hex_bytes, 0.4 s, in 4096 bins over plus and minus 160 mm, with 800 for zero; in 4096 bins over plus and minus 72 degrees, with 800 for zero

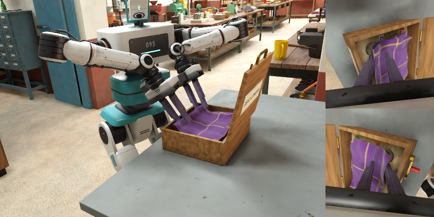R 51 441 932, 52 84 -15, -71 52 46, 30. L 132 440 1056, 35 84 -41, 71 -52 -47, 30. Base. Camera 538, -2 38 92, 100 6 0

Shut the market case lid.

8047BD6F3800800800C4C8108356FB8057FC7FDC4E800800800
